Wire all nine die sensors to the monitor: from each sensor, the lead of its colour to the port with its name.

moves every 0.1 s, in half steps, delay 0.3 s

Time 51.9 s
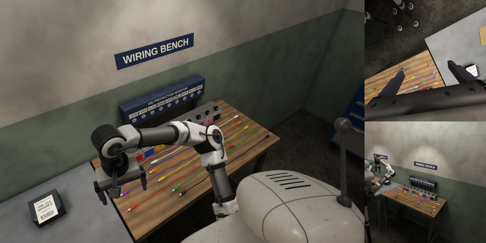C541 R459657349499600500408499460110e525642393

hold
R500494500
R500480500e500482500
R500464500e500464500
R500456500e500454500
R500460500e500458500
R500470500e501466501
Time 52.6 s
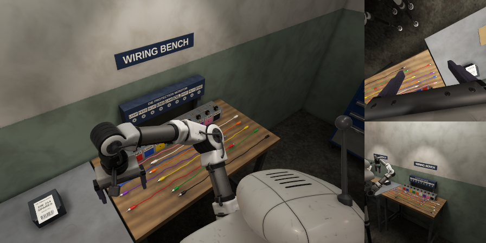C541 R459654349500600500408499460110e525641393

R500486500
hold
R500500500
hold
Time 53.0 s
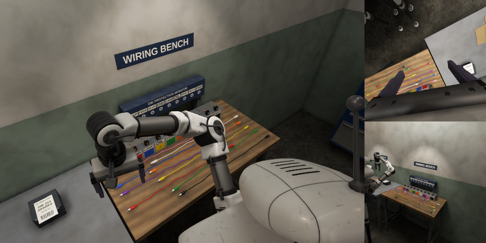C541 R459646349499600500408499460110e525632393

hold
hold
B505496498
B512489495
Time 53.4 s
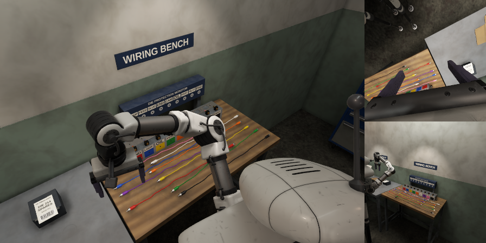C541 R459646349499600500408499460110e525632393

B521481491
B528474488
B535468485
B540464483
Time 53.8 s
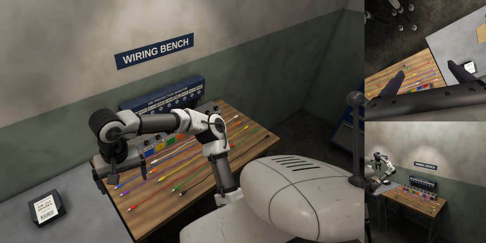C541 R461646353500600500408500461110e527632395

B544460482
B546458481
B547457480
B546459480
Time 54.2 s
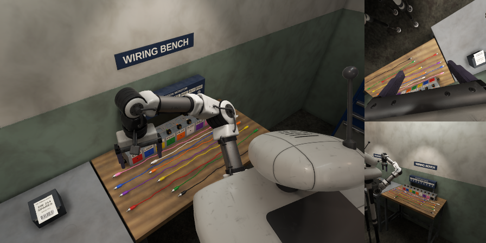C541 R472646377500600500406500465110e538632414

B543461482
B539465484
B534469486
B527475488
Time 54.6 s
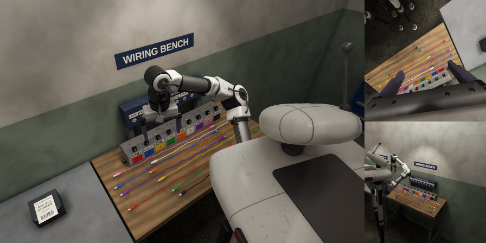C541 R486646408499600500405499470110e555632441

B519482491
B511490495
hold
hold
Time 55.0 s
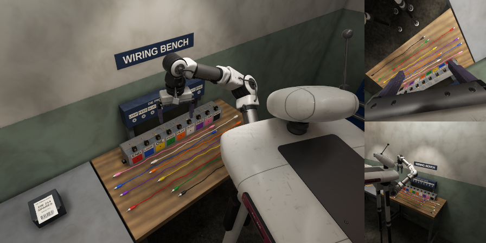C541 R498646428499600499403499474110e568632460

hold
hold
hold
hold
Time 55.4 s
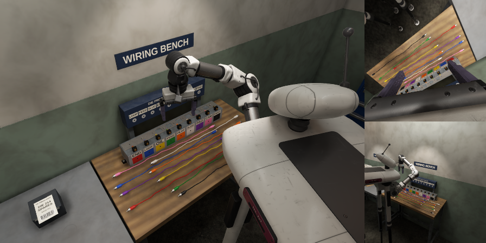C541 R499646430499600500403499474110e571632464

hold
R499520499500502500500
R497548497500504500490
R494588497499514501500
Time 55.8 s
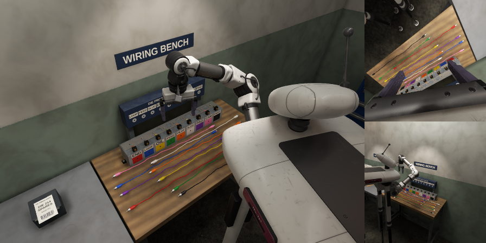C541 R499646430499600500403499474110e571632463

R493618495496528501478
R493636493494540503500e522550534
R492642491496546504470e511566539
R490644492494548505500e510566534
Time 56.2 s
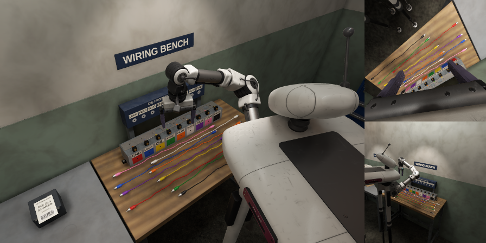C541 R498659429499600499402499481110e572635466

R489644494494548505486
R487642498495548507500e506566527
R484640503497548506488e494578529
R474638516497548506500e492570524
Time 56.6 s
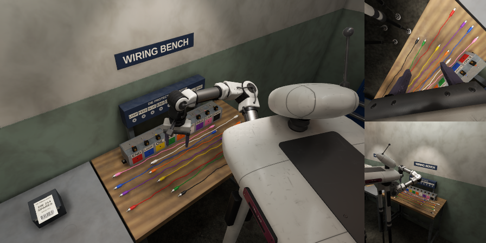C541 R496689428496600496401496514068e575647473

R461630532497548506487
R445606555498548507500
R429578580500548508489
R417548602500546508500
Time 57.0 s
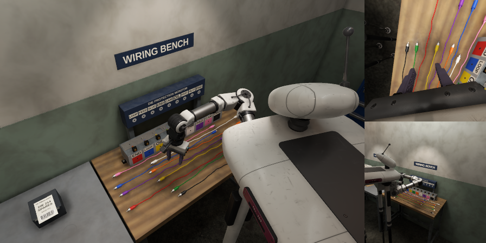C541 R492718430491600496412494547043e575661478

R415530609500540506500
R424532592501528504500
R441544569503514503500
R464538541501506501500
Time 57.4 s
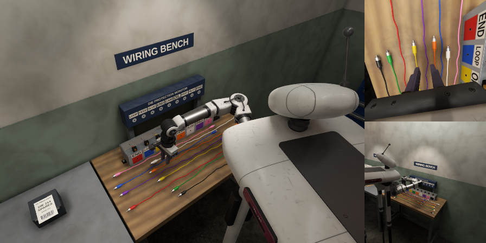C541 R477733447485599499433491573026e571669480

R482524516501502501497
R496510504
R500502500500498500497
R499498501500500500497
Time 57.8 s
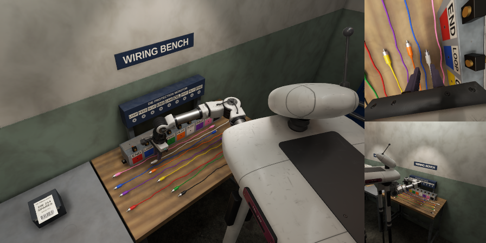C541 R467741459485599501441490580026e564674480

hold
hold
R500500500
hold
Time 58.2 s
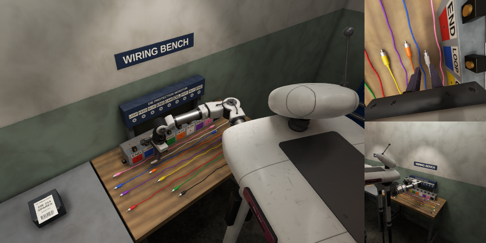C541 R467742460484599501441490580023e563675480

hold
R493518504501500501500
R485534508504500504500
R484544506
R488538505503502503500
R491530502
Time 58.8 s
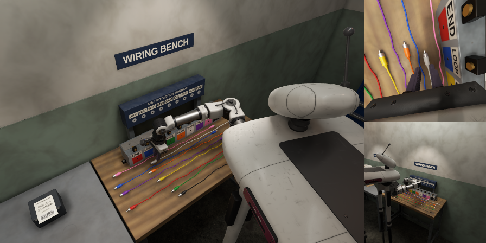C541 R466744460483599502441488580023e563675480

R496520501
R497512500
R499506501
hold
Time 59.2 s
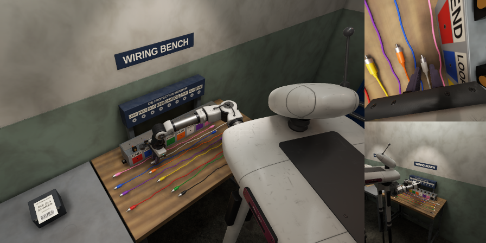C541 R463751461482598504442486580023e561679480

hold
R500500500500500500477
R500502500
hold
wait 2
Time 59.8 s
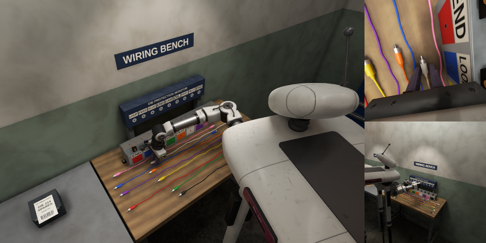C541 R463753461482598504441486580023e560680479

hold
hold
hold
R501484499
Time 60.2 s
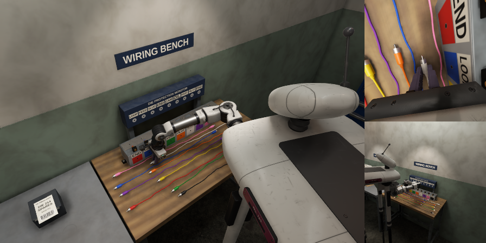C541 R463753461482598504441486580014e560680479

R504462499500502500500
R506432500499516499500
R506412500497534497500
R506408500497552497500
R506416503494560497500
R512428519494564497500
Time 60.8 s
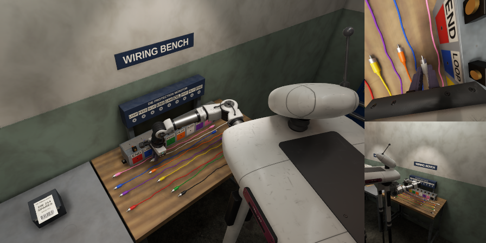C541 R464746461482598504445486582014e561676479

R522442537494566497500
R534464553494566500500
R539480564494566500500
R543486569494566500500
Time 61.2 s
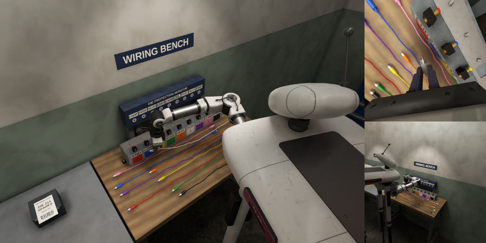C541 R465728462486599507481490598014e561665478

R540480566496566501500
R534462556497566503500e531484499
R525444542496564501500e520472493
R511428528496562501500e505472490
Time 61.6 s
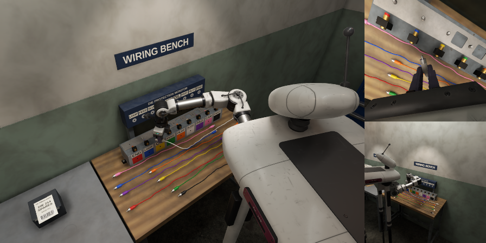C541 R473722475490599509529495596014e569661478

R495422521497556503500e489486494
R477440529500536503500e473500497
R470468541499516501500
R473490535500504500500
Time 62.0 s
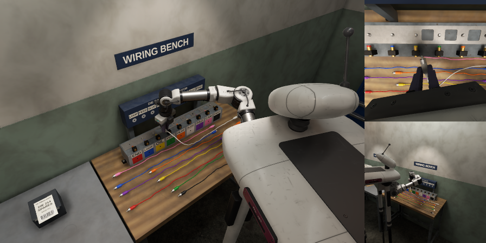C541 R479711484492599509569498573014e573656477

R483500520
R494502508
R497502503500500500500
hold
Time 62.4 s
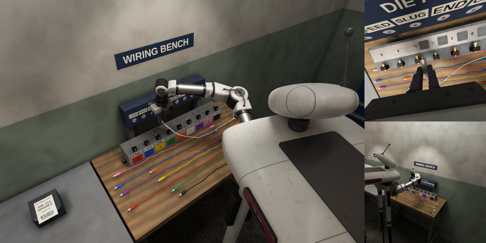C541 R474703490493599509580500560014e567656476

R500500500
R500500503
R489500518
R477500534501502501500
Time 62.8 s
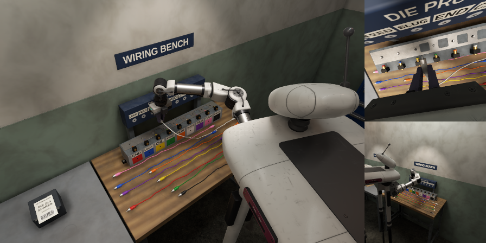C541 R473703492493599510580500560014e566657476

R471500542
R471500542
R477500534
R483500523
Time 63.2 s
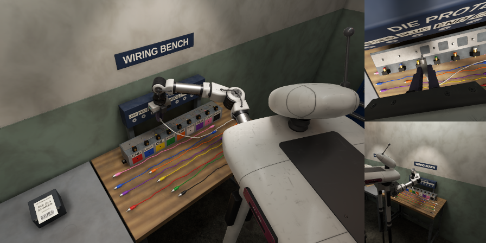C541 R471703495493599510580500560014e563657476

R486500518
R488498519
R485500522
R482500525
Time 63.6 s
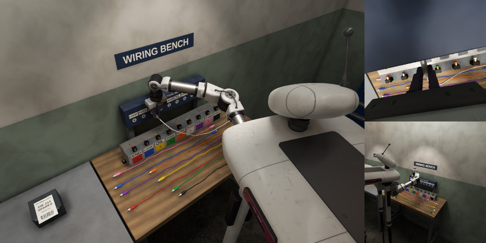C541 R466703502493599510581500559014e557659474

R483500523
R488500519
R494500511
R500500503
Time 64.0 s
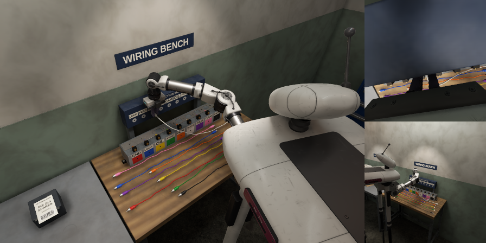C541 R464703505494599509580500559014e552660473

R501500501
hold
hold
R501498501501500501511
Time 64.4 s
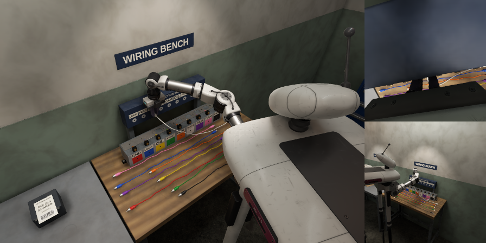C541 R464703505494599509580500559014e552659473

hold
hold
hold
R499498499
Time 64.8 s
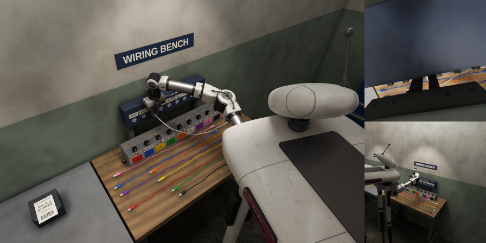C541 R464703505492599510580500560014e553659474

R499486490
R500474476
R486474445500492500500
R467488419500482500500
